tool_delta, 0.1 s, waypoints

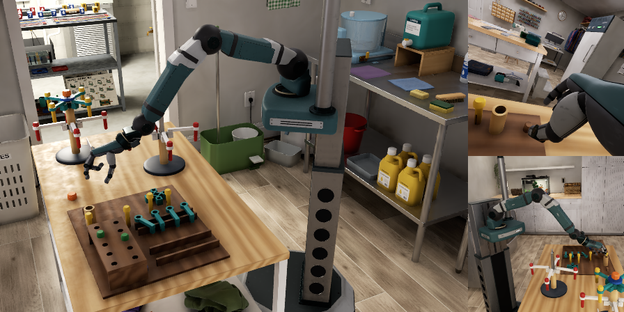R -457 836 1466, -22 90 -39, -97 -24 -1, 31, tips 15 15 124, 15 78 125, 7 44 74. Base. Camera 978, 0 46 89, 100 0 0

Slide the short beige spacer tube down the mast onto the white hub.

R526502525503514515500t500500500i500501500m500500500 B500500500
